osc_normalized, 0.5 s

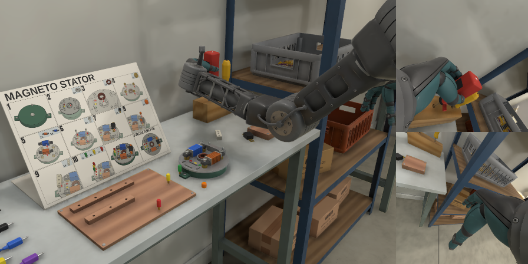R 384 -29 108, 0 0 -100, 100 1 0, 96, tips 15 -12 123, 21 106 124, 4 106 125, -13 107 122. L 746 386 198, 50 -86 -13, -86 -51 4, 35, tips 2 -22 122, 20 -71 126, 4 -73 126, -12 -75 122. Base. Camera -503 779 529, 88 -25 -41, -27 -96 1

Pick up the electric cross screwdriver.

[0.000, 0.000, 0.000, 0.000, 0.000, 0.000, -1.00, 0.000, 0.000, 0.000, 0.000, 0.000, 0.000, 0.000, 0.000, 0.000, 0.000, 0.000, 0.000, 0.001, 0.002, 0.050, 0.000, 0.000, 0.000, 0.59, -0.006, -0.001, -0.001, 0.000, 0.000, 0.000, 0.000, 0.000, 0.000, 0.000, 0.000, 0.000, 0.000, 0.000, 0.000]
